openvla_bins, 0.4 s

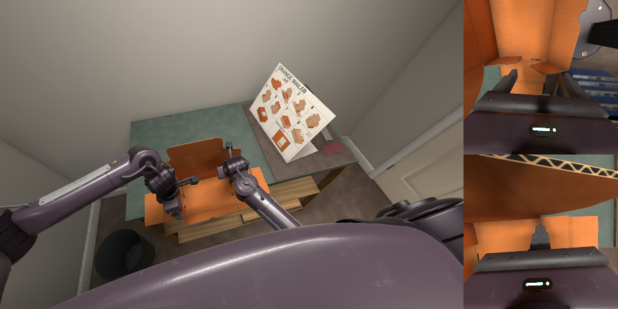R -14 76 783, -13 16 98, 96 -23 16, 0. L -200 186 681, 0 55 83, 26 80 -53, 95. Base. Head -16 56. Camera 781, 0 -56 -83

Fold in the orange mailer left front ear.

128 128 128 128 128 128 0 123 125 151 128 128 128 228 128 128 128 128 128
